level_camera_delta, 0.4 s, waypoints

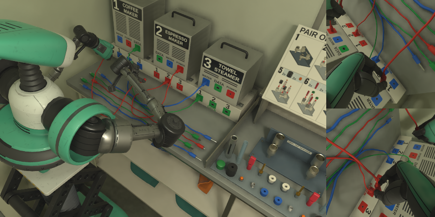R -68 852 1033, 71 66 24, -55 30 78, 2, tips 15 35 124, 16 59 126, 6 45 63, -10 43 56, -22 42 51. L -255 838 1207, -5 63 78, -84 -45 31, 2, tips 15 -35 124, 16 -60 125, 7 -45 62, -10 -43 55, -22 -42 50. Base. Camera 983, 3 71 71, 100 -4 0

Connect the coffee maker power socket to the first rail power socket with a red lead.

R507536574504472499498t502518494i503481493m500500500r500500500l500500500 L537486530501532501498t502483494i502518493m500500500r500500501l500500500 B500500500
